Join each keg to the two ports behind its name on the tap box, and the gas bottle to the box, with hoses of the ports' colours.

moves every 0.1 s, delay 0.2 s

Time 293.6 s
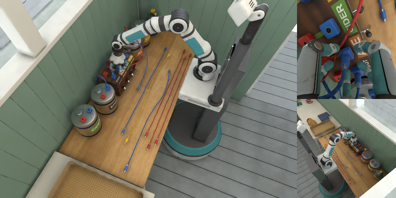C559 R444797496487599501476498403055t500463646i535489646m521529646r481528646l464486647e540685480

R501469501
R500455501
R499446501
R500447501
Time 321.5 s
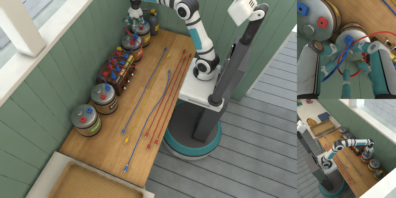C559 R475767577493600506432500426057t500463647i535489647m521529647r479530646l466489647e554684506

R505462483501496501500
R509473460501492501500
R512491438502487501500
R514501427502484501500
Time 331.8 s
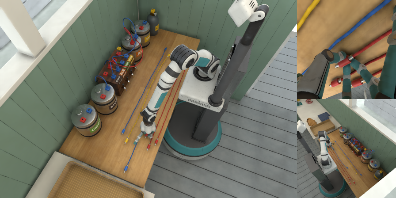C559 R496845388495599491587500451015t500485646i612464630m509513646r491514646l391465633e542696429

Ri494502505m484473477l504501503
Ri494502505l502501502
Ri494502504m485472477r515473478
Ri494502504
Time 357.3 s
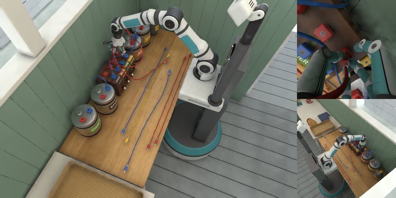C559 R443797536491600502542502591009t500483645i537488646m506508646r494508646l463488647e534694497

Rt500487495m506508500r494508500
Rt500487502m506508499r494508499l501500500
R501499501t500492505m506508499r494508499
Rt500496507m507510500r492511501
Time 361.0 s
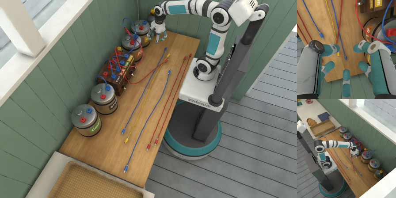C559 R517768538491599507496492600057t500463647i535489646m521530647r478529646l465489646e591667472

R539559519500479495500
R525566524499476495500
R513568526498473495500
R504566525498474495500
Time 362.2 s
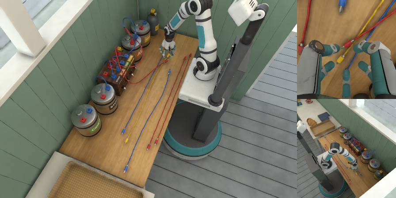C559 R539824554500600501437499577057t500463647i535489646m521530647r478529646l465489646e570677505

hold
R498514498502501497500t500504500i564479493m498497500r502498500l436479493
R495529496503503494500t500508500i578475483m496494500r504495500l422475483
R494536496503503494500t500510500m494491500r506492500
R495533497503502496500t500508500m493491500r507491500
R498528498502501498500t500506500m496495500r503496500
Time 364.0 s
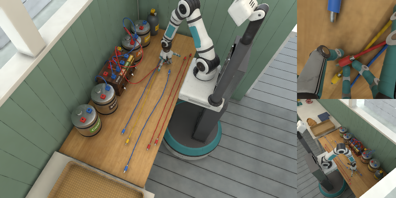C559 R538844550507600507440499580029t500477647i613463629m511518645r486518646l387463629e558688516

Rm505501503
R505504497
R506504495m506501504
R507504493
R507505493m506499503
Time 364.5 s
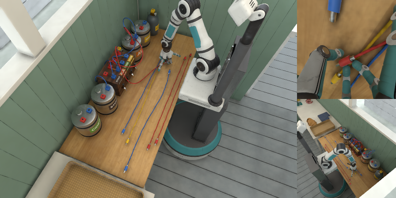C559 R539844550507600507440499580029t500477647i613463629m512519645r487519646l387463629e558687516

hold
Rm507495502
Rm507494501
Rm508493501
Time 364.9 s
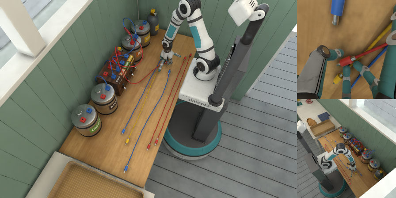C559 R539844549506600507440498580032t500477647i613463629m512523647r487519646l387463629e558687515

R505506495m508492501
R506506494
R507506492m508490500
R508506491m509489499
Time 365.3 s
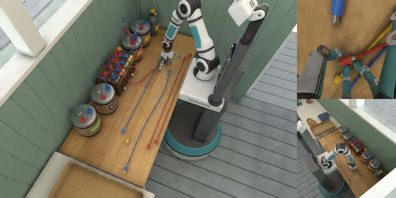C559 R540844549506600508440497580032t500477647i613463629m512523648r487519646l387463629e559686515

R508507491m509488499
Rm509487498
R506506494m509487499
Rm509487498
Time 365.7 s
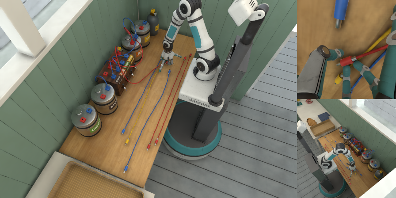C559 R541844548506600508440497580031t500477647i613463629m512522647r487519646l387463629e559686515

Rm509488499
Rm508490499
hold
Rt500502500m503498501r500499501
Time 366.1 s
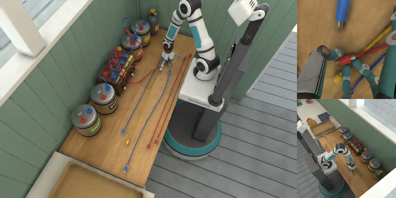C559 R541844547506600507440498580028t500477647i613463629m514515646r487518646l387463629e559686515

Rt500506499m500502501r502497500
Rt500506500m500503501r502496500
Rt500505500m500503501r503496500
Rt500504500m500503501r504496499
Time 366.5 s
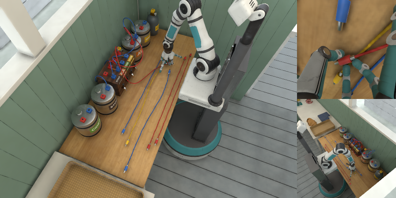C559 R541844547507600507440499580024t500482646i613463629m514516645r487517647l387463629e559686515

Rt500505500m501503502r505495499
Rt500505500r502499499
Rt500505500
Rt500507496i499500501m497498499r506492496l501500501
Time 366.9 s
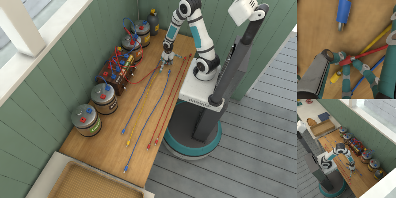C559 R541844547507600507440499580021t500486647i613463629m514517645r488516648l387463629e559686515

Rt500521485i496502504m489487491r514480487l505502504
Rt500531473i494502505m482477482r521471476l506502505
Rt500532470i494502505m480475479r523469472l506502505
Rt500531473i494502505l506502505
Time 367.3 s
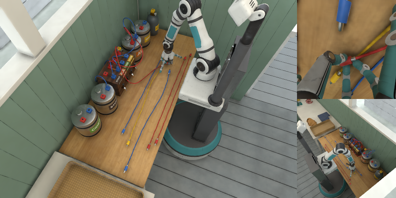C559 R541844547507600507440499580017t500491644i610464632m514516644r488516648l391465632e559686515

Rt500529474i494502505m482476480l506502505
Ri494502504r522469473l506502504
Rt500526479i494502504m484478484r520471477l506502504
Rt500523482i494502504m485481486r518474480l506502504
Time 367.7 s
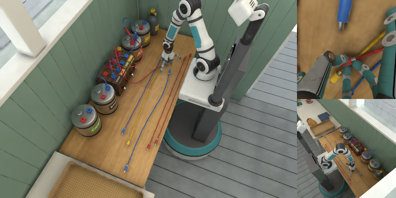C559 R542844547507599507440499580015t500493643i603467638m512516644r489516647l398467638e559686515

Rt500521484i494502504m486482488r517475482l492497493
Rl488496490
Rt500522483
Rl493498494
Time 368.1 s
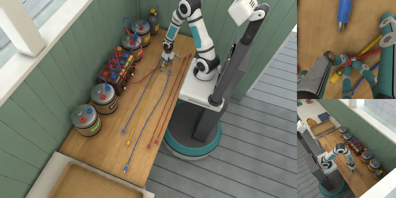C559 R542844547507599507440499580016t500492644i597469641m512516645r489516648l398467638e558686515

hold
hold
hold
hold
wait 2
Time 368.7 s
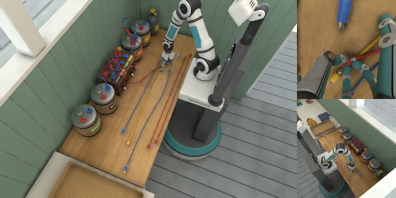C559 R542844547507599507440499580016t500492644i595469642m512516645r489516648l389464630e559686515

R502495497
R502485497
R500472500498500502500
R502463500497500504500
R504453502496504506500
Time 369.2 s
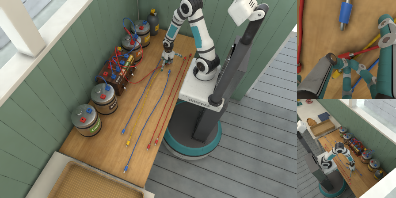C559 R542838546507600506440500580000t500501638i595469643m507509641r495509644l389464630e562682511

R504457503497506505500
R502477502
R501495500
hold
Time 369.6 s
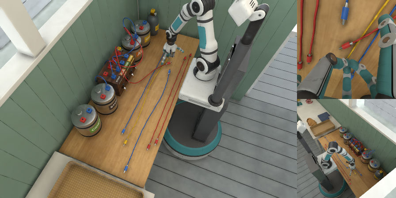C559 R543823547500600502444499583000t500501638i595469643m507509641r495509644l389464630e572675501

R500499500
hold
hold
R500514501501505498500t500479509i513496491m504507506r493507503l498499499
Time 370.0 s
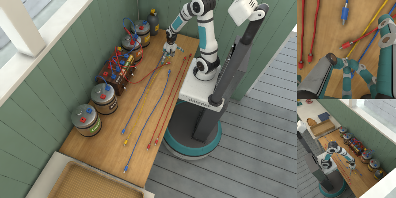C559 R542823547501600502444499583000t500501638i595469643m507509641r495509644l389464630e573674500

R498528502502510495500t500475508m506510505r491511503
R497536502502511494500t500477508i512496491m506510505l500500501
R497535502502510495500i510497492l501500501
R499531500502506497500r498503501
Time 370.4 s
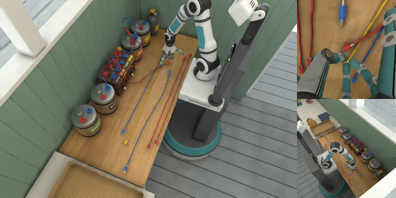C559 R542832548507600503454500589024t500480646i606466635m512516646r489516646l386463628e566679508

R501523499
R503514496t500501500r500499500l498500498
R503507494t500501500
R504503493l497499497
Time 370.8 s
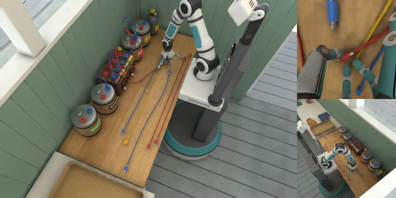C559 R542843547510599504459500591031t500477647i613464629m514519647r486519647l389464631e559686514

R504501494
R502503496
R501505498
R501504500
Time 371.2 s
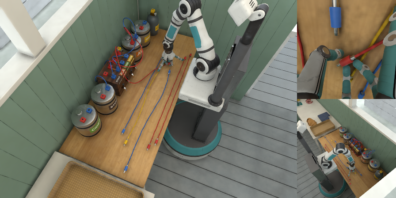C559 R543844545510599504458500591030t500478646i613464629m514519647r487518647l388464630e558686515

hold
Rm500501501
hold
Rt500501500m500500501r501498500l499500499
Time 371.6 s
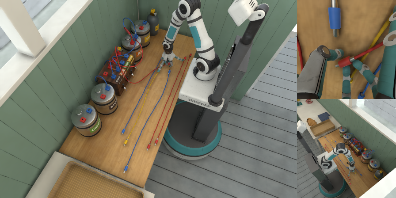C559 R543845545509599505458500591029t500478647i613464629m513518646r487518647l388464630e558687515

Rt500505500m498498501r503496500
Rr503496500
Rt500505500m497497501r504495500
Rt500505500m497497501r504495500
Rt500505500m497497500r504495499
